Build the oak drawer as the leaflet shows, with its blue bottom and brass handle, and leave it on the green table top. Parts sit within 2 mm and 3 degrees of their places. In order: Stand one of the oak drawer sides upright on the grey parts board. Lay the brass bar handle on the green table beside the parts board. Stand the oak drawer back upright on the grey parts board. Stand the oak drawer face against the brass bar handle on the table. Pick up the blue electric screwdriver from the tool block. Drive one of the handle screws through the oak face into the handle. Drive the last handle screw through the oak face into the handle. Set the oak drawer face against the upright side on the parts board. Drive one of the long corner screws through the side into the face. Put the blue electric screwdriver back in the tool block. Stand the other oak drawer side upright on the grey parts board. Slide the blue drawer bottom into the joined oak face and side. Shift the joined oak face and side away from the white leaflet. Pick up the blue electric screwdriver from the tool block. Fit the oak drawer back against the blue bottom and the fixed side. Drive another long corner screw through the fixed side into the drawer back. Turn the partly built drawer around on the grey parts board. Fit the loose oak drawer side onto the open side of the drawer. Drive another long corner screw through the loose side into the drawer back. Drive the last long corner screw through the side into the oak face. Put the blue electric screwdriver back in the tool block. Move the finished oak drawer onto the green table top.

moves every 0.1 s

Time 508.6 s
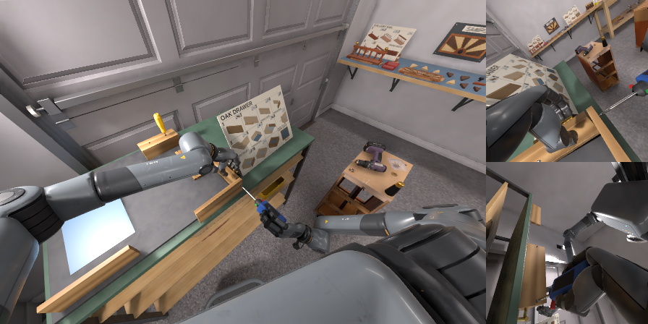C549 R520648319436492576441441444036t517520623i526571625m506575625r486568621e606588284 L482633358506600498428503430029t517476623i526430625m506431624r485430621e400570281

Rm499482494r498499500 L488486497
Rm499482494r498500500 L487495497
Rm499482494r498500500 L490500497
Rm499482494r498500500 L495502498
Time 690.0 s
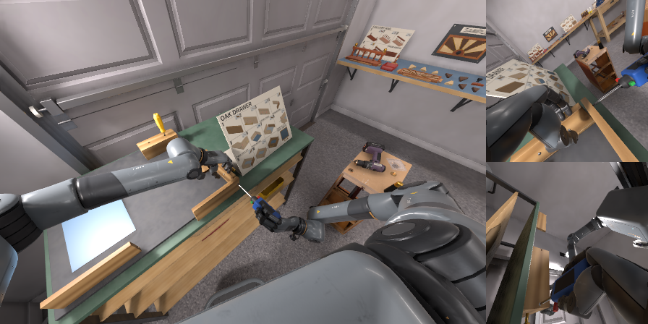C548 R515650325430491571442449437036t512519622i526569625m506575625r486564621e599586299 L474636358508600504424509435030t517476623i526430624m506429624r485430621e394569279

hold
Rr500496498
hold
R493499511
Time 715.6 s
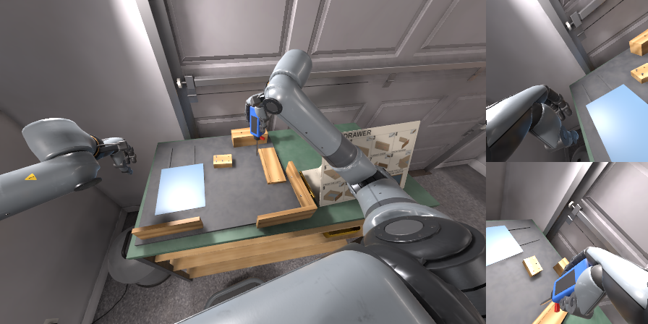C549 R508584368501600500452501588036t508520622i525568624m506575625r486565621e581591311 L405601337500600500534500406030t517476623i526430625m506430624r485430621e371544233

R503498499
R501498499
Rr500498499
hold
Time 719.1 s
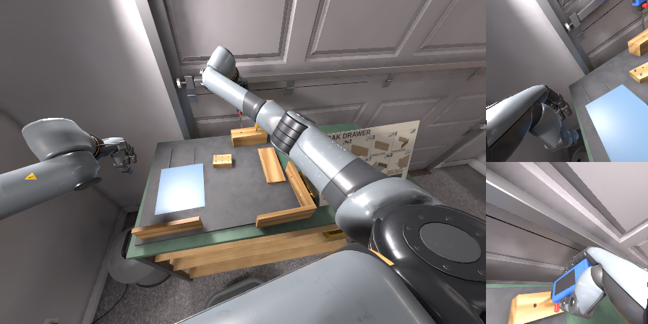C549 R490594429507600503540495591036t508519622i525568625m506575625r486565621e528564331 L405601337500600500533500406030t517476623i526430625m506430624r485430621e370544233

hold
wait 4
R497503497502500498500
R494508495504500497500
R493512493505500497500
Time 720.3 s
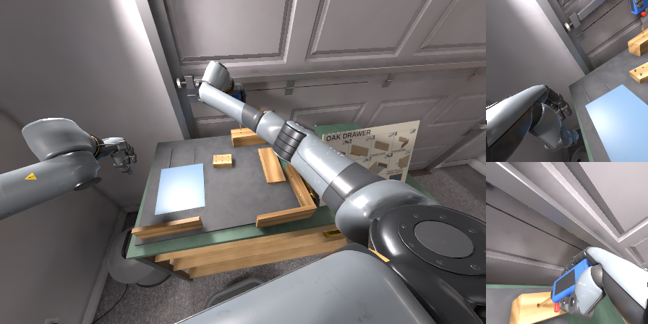C549 R487599427512599510540486591036t508519622i525568625m506575625r486565621e529570330 L405601337500600500533500406030t517476623i526430625m506430624r485430621e370544233

hold
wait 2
R500501499
R500503499
R500504499
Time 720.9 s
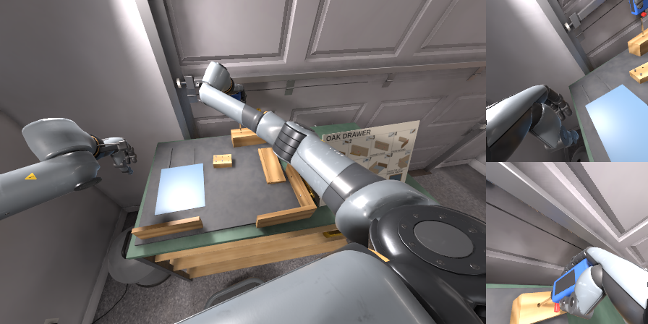C549 R487600427512599510540486591036t508519622i525568625m506575625r486565621e529570330 L405601337500600500533500406030t517476623i526430625m506430624r485430621e370544233

R500504500
R500505499
R500505499
R500504499
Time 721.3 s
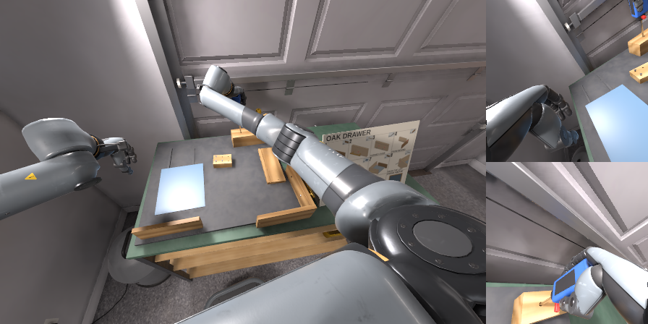C549 R487603427512599510540486591036t508519622i525568624m506575625r486565621e529571329 L405601337500600500533500406030t517476623i526430625m506430624r485430621e370544233

R500504500
R500504499
hold
hold
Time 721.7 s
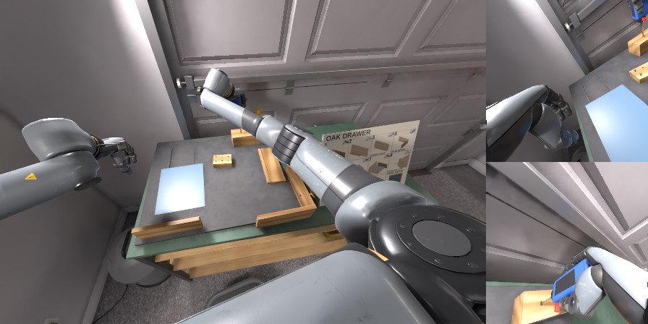C549 R487604427512599510540486591036t508520622i525568625m506575625r486565621e529572329 L405601337500600500533500406030t517476623i526430625m506430624r485430621e370544233

hold
R499502499
R500505500
R500510500500500501500
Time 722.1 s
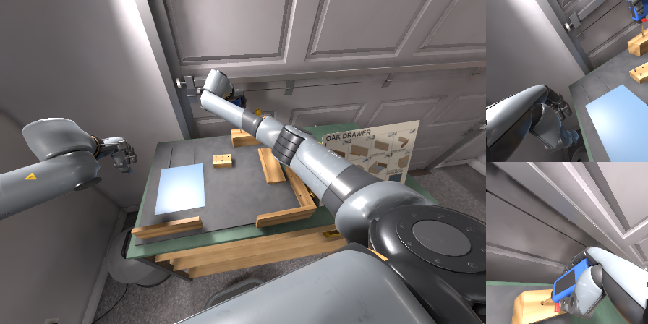C549 R487606427512599510540485591036t508520622i525568625m506575625r486565621e529572329 L405601337500600500533500406030t517476623i526430625m506430624r485430621e370544233

R499512499
R499514499
R499514499e502503499
R499517499r500497499
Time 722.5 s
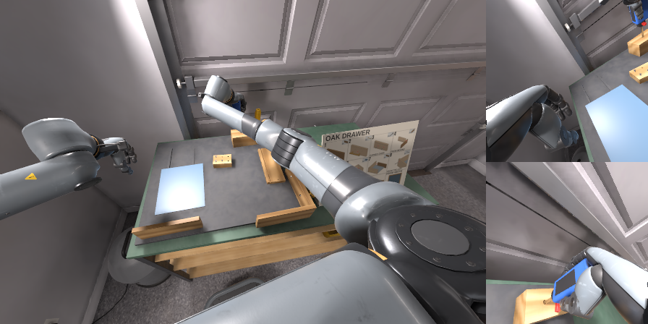C549 R487609427512599511540485590035t507520622i525568624m506575625r486566621e529573329 L405601337500600500533500406030t517476623i526430625m506430624r485430621e370544234

R500519501
R500519502t514545482r500496499
Rr500494498
hold
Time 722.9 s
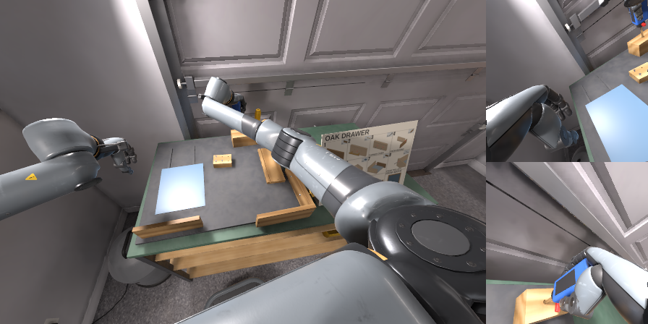C548 R487609428513598513540483590036t508520622i525568624m506575625r486565621e528573330 L405601337500600501533501406030t517476623i526430625m506430624r485430621e370544235

hold
R500520501
R500522501
R500524502
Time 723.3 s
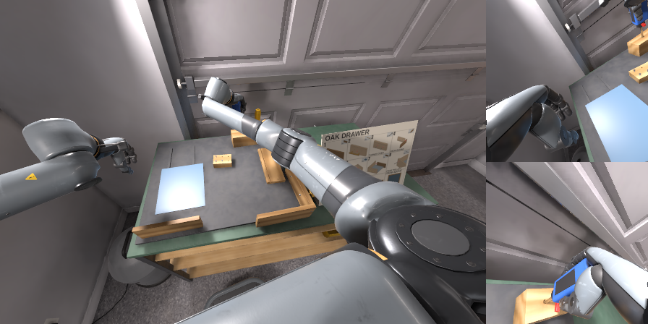C548 R487609428513598513540483590036t509520622i525568624m506575625r486565620e529574330 L405601337500600501533501406030t517476623i526430625m506430624r485430621e370544235

R500527502
R500503503498500501500
hold
R499503504
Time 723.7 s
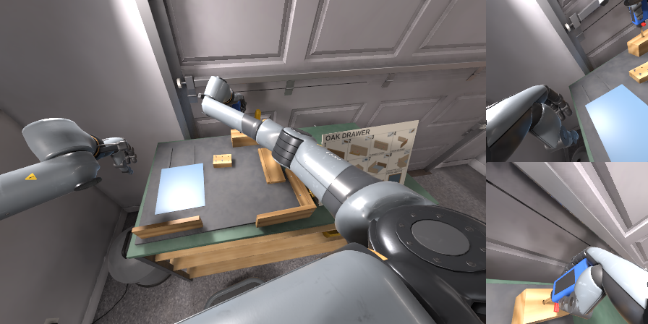C549 R487609427513598512539484591036t509519622i525568624m506575625r486564620e529573329 L405601337500600500533500406030t517476623i526430625m506430624r485430621e370544234

Rr500497499
hold
hold
R499503500500500501500
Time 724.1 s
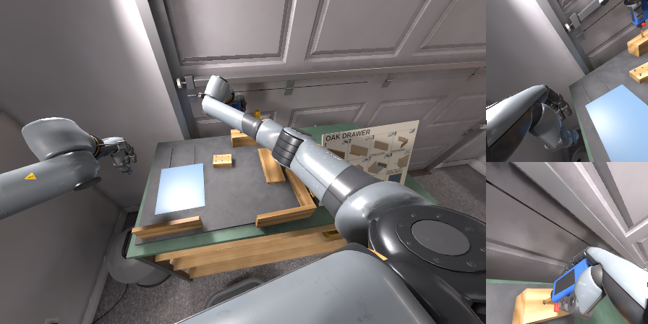C549 R487609427512599511539485591036t509519622i525568625m506575625r486565621e529573329 L405601337500600500533500406030t517476623i526430625m506430624r485430621e370544234

R499503500499500501500
hold
Rt511545482r500495499
hold
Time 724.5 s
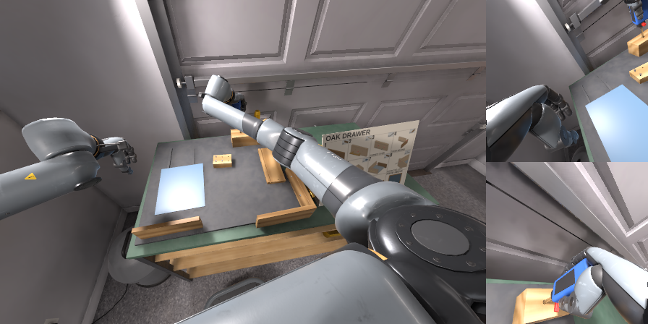C549 R487609427512599511539485591036t509520622i525568625m506575625r486565621e529573329 L405601337500600500533500406030t517476623i526430625m506430624r485430621e370544234

hold
Rr500498499
hold
hold
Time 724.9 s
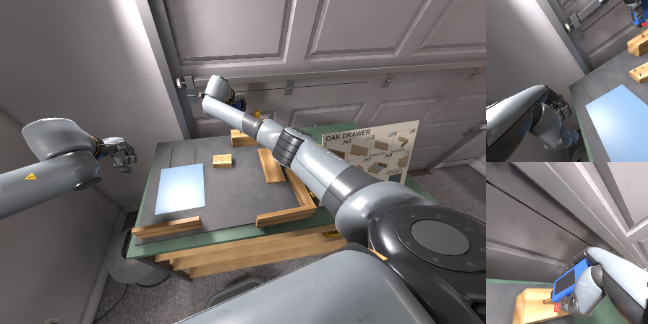C549 R487609427512599511539485591036t509520622i525568625m506575625r486565621e529573329 L405601337500600500533500406030t517476623i526430625m506430624r485430621e370544234

Rr500495498
hold
hold
hold
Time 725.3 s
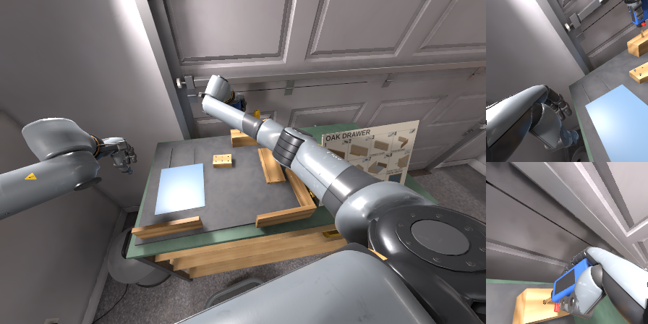C549 R487609427512599511539485591036t509520622i525568625m506575625r486565620e529573329 L405601337500600500533500406030t517476623i526430625m506430624r485430621e370544234

hold
hold
hold
hold
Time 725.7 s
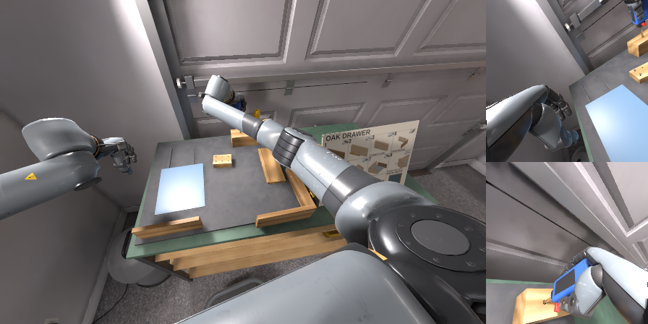C549 R487609427512599511539485591036t509520622i525568625m506575625r486565620e529573329 L405601337500600500533500406030t517476623i526430625m506430624r485430621e370544234

hold
hold
hold
hold
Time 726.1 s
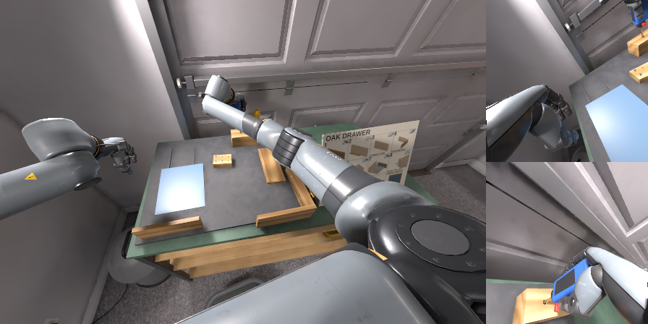C549 R487609427512599511539485591036t509520622i525568625m506575625r486565620e529573329 L405601337500600500533500406030t517476623i526430625m506430624r485430621e370544234

hold
hold
hold
hold
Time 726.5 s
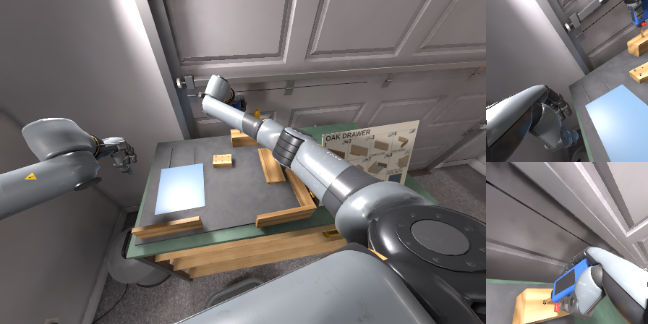C549 R487609427512599511539485591036t509520622i525568625m506575625r486565620e529573329 L405601337500600500533500406030t517476623i526430625m506430624r485430621e370544234

hold
hold
hold
hold
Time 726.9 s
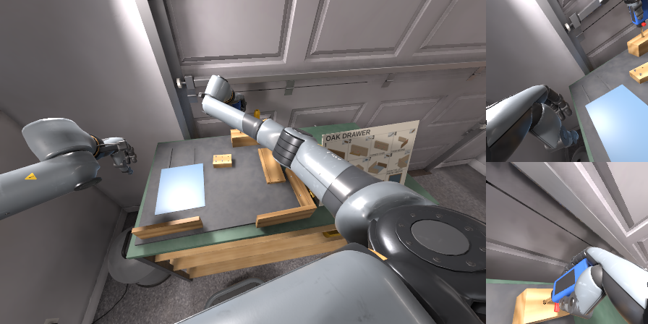C549 R487609427512599511539485591036t509520622i525568625m506575625r486565620e529573329 L405601337500600500533500406030t517476623i526430625m506430624r485430621e370544234

hold
hold
Rt510545482i498474490
hold
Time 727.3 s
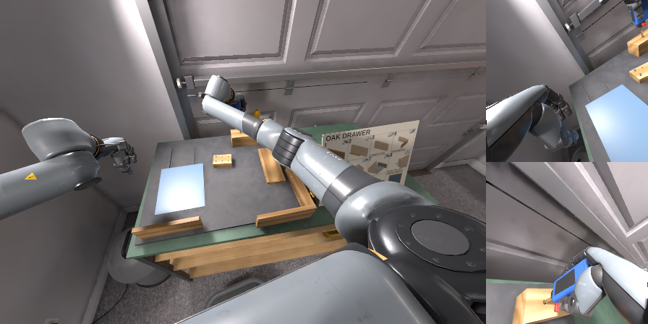C549 R487609427512599511539485591036t509520622i525568625m506575625r486565620e529573329 L405601337500600500533500406030t517476623i526430625m506430624r485430621e370544234

hold
hold
hold
hold
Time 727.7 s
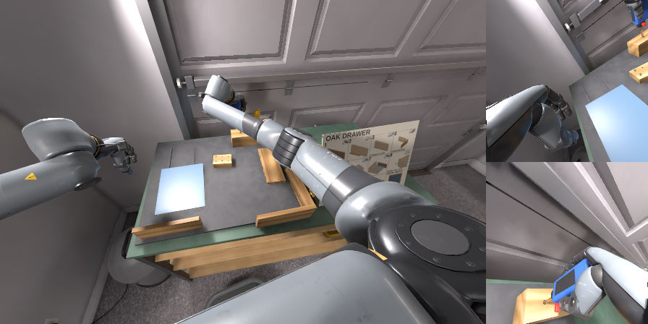C549 R487609427512599511539485591036t508520622i525568625m506575625r486565620e529573329 L405601337500600500533500406030t517476623i526430625m506430624r485430621e370544234

hold
hold
hold
hold
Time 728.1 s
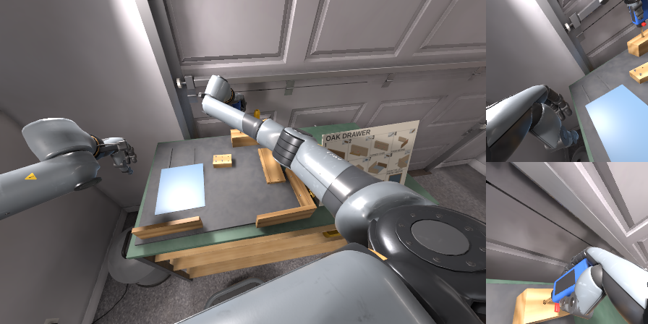C549 R487609427512599511539485591036t508520622i525568625m506575625r486565620e529573329 L405601337500600500533500406030t517476623i526430625m506430624r485430621e370544234

hold
hold
hold
hold
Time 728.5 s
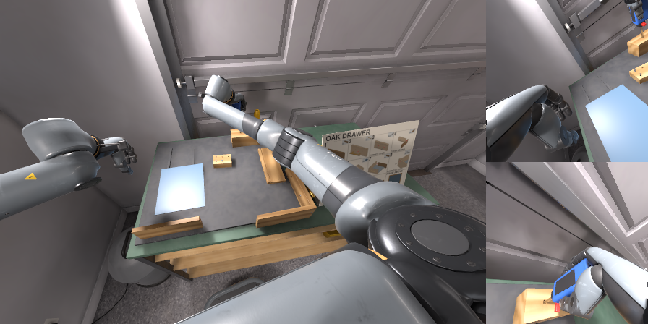C549 R487609427512599511539485591036t508520622i525568625m506575625r486565620e529573329 L405601337500600500533500406030t517476623i526430625m506430624r485430621e370544234

hold
hold
hold
hold
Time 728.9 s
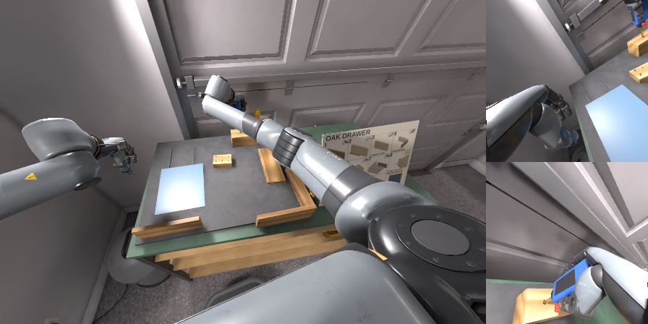C549 R487609427512599511539485591036t508520622i525568625m506575625r486565620e529573329 L405601337500600500533500406030t517476623i526430625m506430624r485430621e370544234

hold
R501503501499500501500
R502503502498500502500
R503503503497501503500
